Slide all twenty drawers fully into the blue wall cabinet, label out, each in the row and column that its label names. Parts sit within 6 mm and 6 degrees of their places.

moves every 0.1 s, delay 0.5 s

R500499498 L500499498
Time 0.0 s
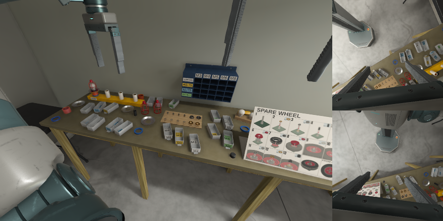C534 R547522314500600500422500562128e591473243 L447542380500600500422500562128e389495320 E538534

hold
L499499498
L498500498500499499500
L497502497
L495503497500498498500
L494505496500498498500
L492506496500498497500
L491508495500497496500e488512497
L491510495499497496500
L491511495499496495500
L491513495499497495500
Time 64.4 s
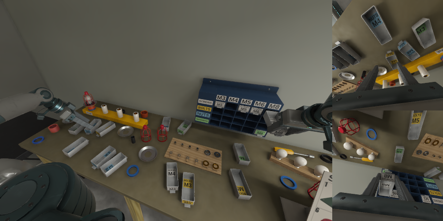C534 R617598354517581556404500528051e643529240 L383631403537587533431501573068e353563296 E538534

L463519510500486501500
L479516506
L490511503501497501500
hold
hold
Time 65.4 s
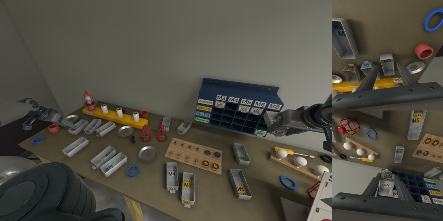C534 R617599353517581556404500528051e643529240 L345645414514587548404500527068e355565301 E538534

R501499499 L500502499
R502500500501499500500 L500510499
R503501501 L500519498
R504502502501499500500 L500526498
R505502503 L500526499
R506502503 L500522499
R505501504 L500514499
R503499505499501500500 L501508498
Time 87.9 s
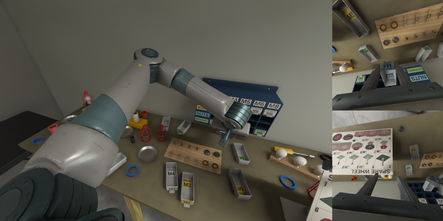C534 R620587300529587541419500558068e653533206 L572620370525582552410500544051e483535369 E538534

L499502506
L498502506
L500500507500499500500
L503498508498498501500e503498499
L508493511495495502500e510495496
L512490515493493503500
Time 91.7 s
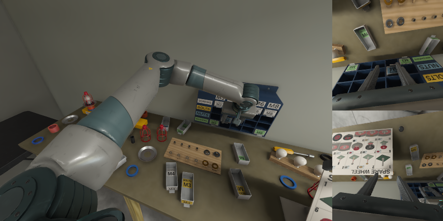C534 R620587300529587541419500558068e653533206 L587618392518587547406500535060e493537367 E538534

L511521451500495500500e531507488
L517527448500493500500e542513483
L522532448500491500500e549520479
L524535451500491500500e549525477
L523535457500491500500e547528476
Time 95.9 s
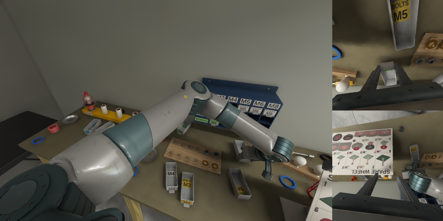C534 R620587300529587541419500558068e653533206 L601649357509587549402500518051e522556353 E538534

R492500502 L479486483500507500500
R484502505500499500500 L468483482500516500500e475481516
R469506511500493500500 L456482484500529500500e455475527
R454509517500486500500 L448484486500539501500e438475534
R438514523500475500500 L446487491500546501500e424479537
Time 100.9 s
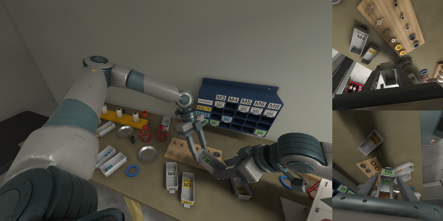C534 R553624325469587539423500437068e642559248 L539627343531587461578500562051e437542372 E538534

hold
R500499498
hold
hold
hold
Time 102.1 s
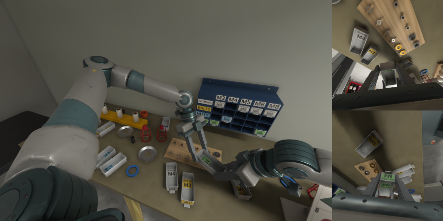C534 R554627325469587539423500437051e642561248 L539627343531587461578500562068e437542372 E538534

L486486516
L482482522
L479479525e479495494
R501499500 L480479524e484496495
R505499504 L484483520
R510500511500503500500 L486485518501499501500
R517501521501511501500 L484485525501495501500
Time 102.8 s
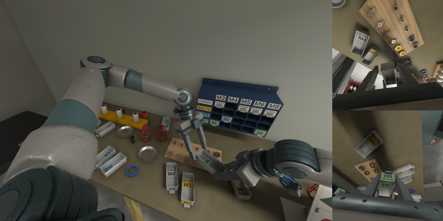C534 R554627325469587539423500437051e642561248 L536625346531587461578500562068e432542371 E538534

R522502530502520501500 L480483534502488502500
R525502539504530502500 L476485543503477503500e472496489
R526503545505538501500 L474490547504466505500e467494486
R526503550505544501500 L475495548504458506500e470493486
R526503554505545501500 L476500547504454507500e475502489
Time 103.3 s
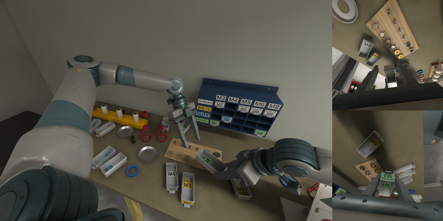C534 R555628327469587539422500438051e643562248 L529618356531587461578500562068e424541369 E538534

R525502556506543500500 L478504545503452507500
R523502554505538500500 L479508544502452508500
R520501548504529499500 L481510542501452508500
R516500538503519499500 L481512541500452508500e504504503
R512499526 L482515540499451508500e511503506
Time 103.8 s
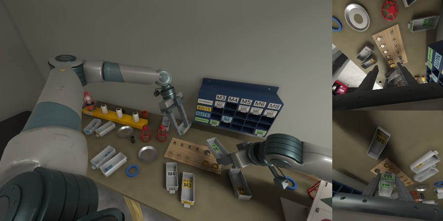C534 R565629343486585551403500474051e639565254 L520613372538589476553500585068e414539364 E538534

R508498516 L482517539498451507500e516501508
R504498508501501500500 L482520538497451507500e522499510
L482522538496451507500e524506512
L483527537495451506500
L484530535494452505500
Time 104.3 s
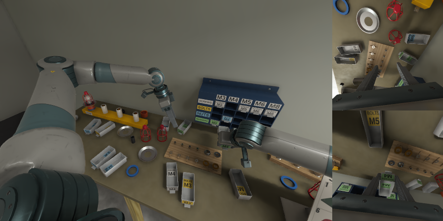C534 R574630364514582556403500524051e627569268 L511617391534594504487501599068e409540362 E538534

L485534532494454504500
L487535528495459503500
L489536522496468502500
L492534516497478501500e521513508
R500499498 L495527509e514510505
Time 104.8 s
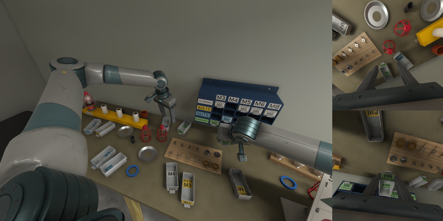C534 R576630369516581556404500527051e625570270 L503627409514598517421501561068e418543367 E538534

L498518504500495500500
hold
hold
hold
R502499500 L500507498
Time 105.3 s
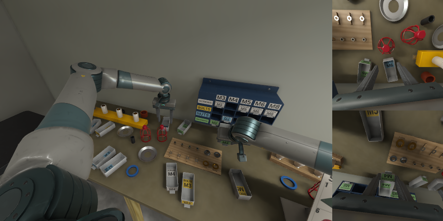C534 R576630369516581556404500527051e625570270 L498641419502599513402500518068e426547370 E538534

R503500501500501500500 L500516498501500500500
R505501503 L500526498
R505502503 L500529499
R506502503 L500525499
R505501503 L500518499
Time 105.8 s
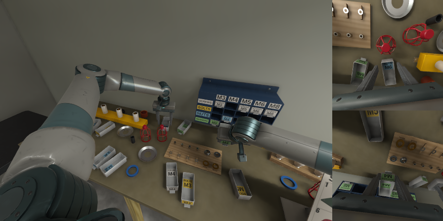C534 R576630368516581556404500527051e625570270 L498646421502599513401500514068e428548371 E538534

R504499505500501500500 L500510498
R502497507498502501500 L500505498501501499472
R502494513495505502500
R501491519492507503500
R504491528493507502500 L500499499500500500500
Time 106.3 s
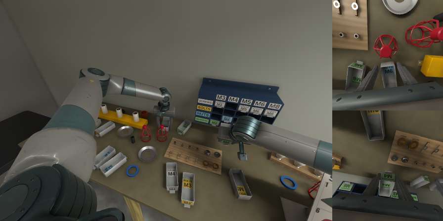C534 R577631370516581556404500528051e625570270 L497655421502599513401500514068e429553371 E538534

R509493535495506502500
R513495539498503501500
R514497538
R512498530
R508498520
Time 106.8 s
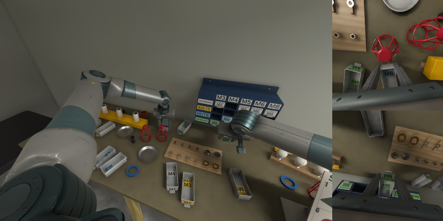C534 R578630375517584551405500531051e621568274 L498658421503599514401501515051e429555372 E538534

R504499510
R502499503
hold
hold
R500498498500500500510
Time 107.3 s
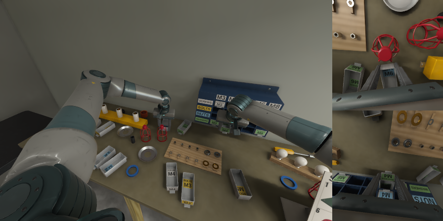C534 R583628390517587546407500536051e610566282 L497658421502599514401500514051e430554372 E538534

R500498498500500500509
hold
hold
hold
hold
R500499498
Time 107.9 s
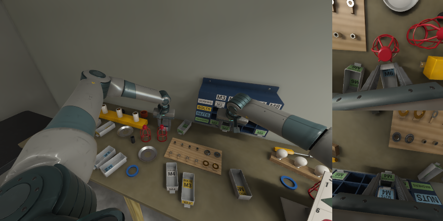C534 R584629392518587546407500536051e608566283 L498658421502599514401500515051e429554372 E538534

R498499492
R495499485 L500498498
R492499480 L500493498e504496501
R490499480 L500485498
R486499487 L502469496
R485500496 L502455493
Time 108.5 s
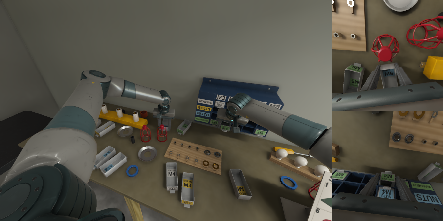C534 R584628392518587546407500536060e608566283 L498658421502599514401500515051e429554372 E538534

R489499507 L504439488500501500500e491476495
R496499515 L506429483500502500500e491472494
R503499519 L507424477500507501500e490468492
R507499520 L507423472500513501500e488471491
R507499516501500500500 L507425467500520501500e486474490
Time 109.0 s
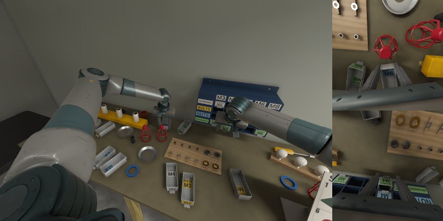C534 R580629386518587547407500536060e612566281 L498653420503599514401501515051e428552371 E538534

R505498511501500499508 L507428462499527501500e486477490
R501497501 L508432458499535501500e487479490
R497496490 L509437454499541501500e489481491
R492490475501499500500 L511447452500546501500e493485493
R487483461501498500500 L513457452500549501500e496488495
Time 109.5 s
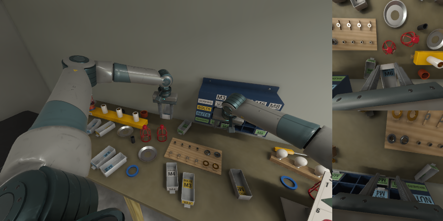C534 R580629394518587546407500536060e605566286 L501621411504599515404500527051e421538367 E538534

R482474448500493501500 L516470454500550500500e501493498
R478468439500486501500 L518479457499550500500e506495501
R476465434499479500500 L520490459499550500500e512498504
R475465431499474500500 L523499460500549500500e518500507
R474466429499470500500 L527509459500549500500e522502509
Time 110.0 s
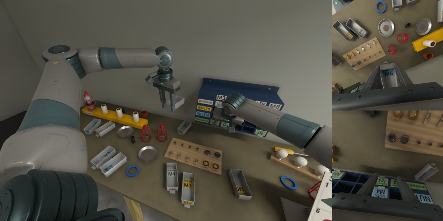C534 R578626389518586547406500535068e609565283 L505597394511599510434500575051e416531363 E538534

R473469427499466501500 L530517459500549500500e528503511
R473475425499462500500 L534527457500549500500e535505513
R472481424499460500500 L537535455500548500500
R474491428499459500500 L538544453500544500500
R476501435499461501500 L537550453500539500500
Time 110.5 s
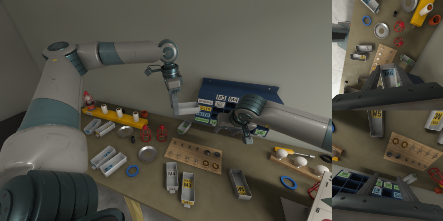C534 R569614367507586551401500512068e623559273 L512592379514599501492500600051e418529364 E538534

R481513448499468501500 L533552456500530499500
R485521462499477501500 L529551459499523499500e543520511
R491521476499487500500 L522544465499514499500e536518508
R495517488 L517536471500509499500e532513505
R498510494500498500500 L511525478
